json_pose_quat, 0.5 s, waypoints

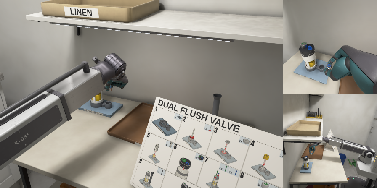R 715 278 150, -18 48 -86, 94 34 0, 0, tips 16 34 122, 16 64 122, 7 33 73, -8 29 67, -17 31 59. Base. Camera 119 -657 661, 57 69 -44, 76 -65 -1
{"arm": {"position": [0.715, 0.278, 0.150], "rotation": [0.219, -0.552, -0.790, -0.151], "gripper": 0.000, "thumb": [0.016, 0.034, 0.122], "index": [0.016, 0.064, 0.122], "middle": [0.007, 0.033, 0.073], "ring": [-0.008, 0.029, 0.067], "little": [-0.017, 0.031, 0.059]}, "base": [0.000, 0.000, 0.000]}

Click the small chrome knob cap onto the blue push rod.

{"arm": {"position": [0.731, 0.341, 0.206], "rotation": [0.220, -0.552, -0.789, -0.155], "thumb": [0.017, 0.046, 0.117], "index": [0.017, 0.052, 0.119], "middle": [0.007, 0.033, 0.071], "ring": [-0.009, 0.029, 0.064], "little": [-0.017, 0.031, 0.058]}}
